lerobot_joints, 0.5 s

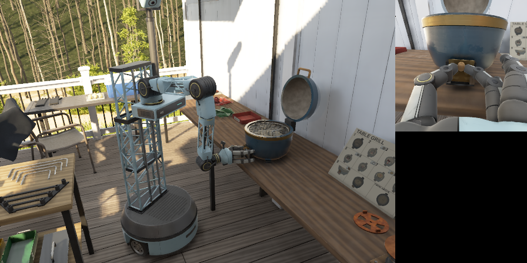R joints 16 77 0 110 -72 -96 84, 680 97 81, 57 82 7, 82 -57 -2, 11, tips 0 -19 175, 30 94 177, 0 16 176, -30 94 176. Torso joints 616. Base. Camera 1297 -1422 894, -49 78 -38, 86 51 -5
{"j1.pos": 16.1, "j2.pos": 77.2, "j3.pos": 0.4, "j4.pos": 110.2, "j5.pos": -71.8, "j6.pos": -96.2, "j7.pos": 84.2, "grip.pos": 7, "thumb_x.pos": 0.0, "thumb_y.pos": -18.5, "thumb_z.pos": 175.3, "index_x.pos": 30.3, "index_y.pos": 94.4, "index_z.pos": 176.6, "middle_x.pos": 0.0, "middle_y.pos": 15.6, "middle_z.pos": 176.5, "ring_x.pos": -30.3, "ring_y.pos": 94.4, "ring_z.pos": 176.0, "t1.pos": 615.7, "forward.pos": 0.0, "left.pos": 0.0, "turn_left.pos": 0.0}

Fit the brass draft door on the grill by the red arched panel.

{"j1.pos": 16.0, "j2.pos": 77.7, "j3.pos": 0.3, "j4.pos": 109.7, "j5.pos": -71.8, "j6.pos": -95.9, "j7.pos": 84.1, "grip.pos": 10, "thumb_x.pos": 0.0, "thumb_y.pos": -19.8, "thumb_z.pos": 175.3, "index_x.pos": 30.3, "index_y.pos": 93.5, "index_z.pos": 176.6, "middle_x.pos": 0.0, "middle_y.pos": 17.9, "middle_z.pos": 176.8, "ring_x.pos": -30.3, "ring_y.pos": 94.5, "ring_z.pos": 176.0, "t1.pos": 615.7, "forward.pos": -0.1, "left.pos": 0.0, "turn_left.pos": 0.0}
